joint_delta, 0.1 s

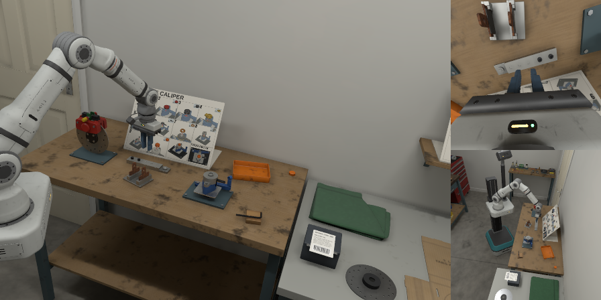R joints -38 40 92 0 48 -5, 521 366 100, 0 0 -100, -69 72 0, 20. Torso joints 541. Base. Camera 379 -1023 852, 29 83 -47, 95 -28 10

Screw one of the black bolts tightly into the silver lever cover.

R468520506499474439500
